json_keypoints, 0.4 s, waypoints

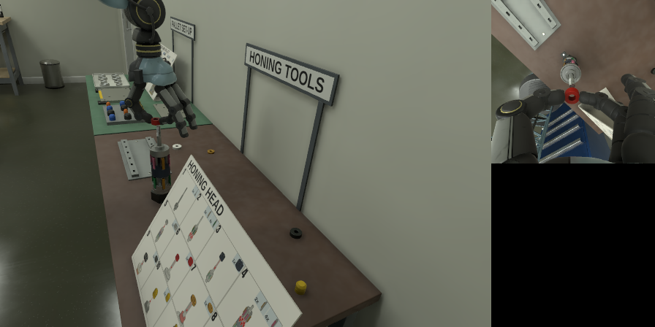R 613 -213 260, 1 -5 -100, 21 -98 6, 21, tips 0 -25 158, 30 94 176, 0 19 160, -30 94 176. Camera 15 -759 580, 80 36 -48, 45 -89 9
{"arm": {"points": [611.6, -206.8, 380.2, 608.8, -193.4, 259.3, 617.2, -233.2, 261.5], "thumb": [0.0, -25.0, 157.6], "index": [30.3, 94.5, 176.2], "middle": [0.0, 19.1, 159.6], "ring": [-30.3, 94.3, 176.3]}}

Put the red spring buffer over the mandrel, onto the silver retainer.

{"arm": {"points": [622.8, -204.9, 373.2, 621.4, -198.7, 252.7, 626.8, -224.0, 254.1], "thumb": [0.0, -20.7, 156.1], "index": [30.3, 94.1, 176.4], "middle": [0.0, 11.5, 156.4], "ring": [-30.3, 94.7, 176.4]}}
